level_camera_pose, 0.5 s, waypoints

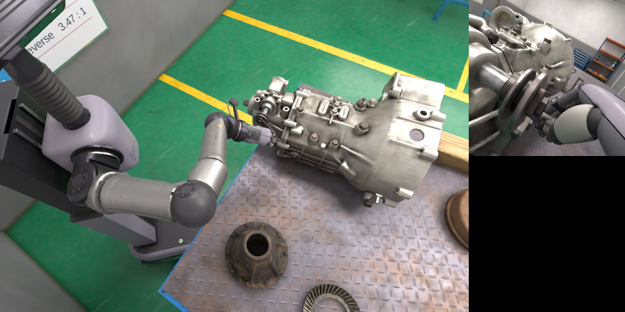R 74 724 437, 42 87 28, 87 -28 -41, 0, tips 12 41 102, 18 43 105, 4 35 102, -10 38 103. Camera 908, -5 89 46, 100 6 0
R519681359542587528587472459000t500500500i500500500m500500500r500500500

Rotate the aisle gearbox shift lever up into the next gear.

R517680356542586528587472459000t506531477i497476486m501494496
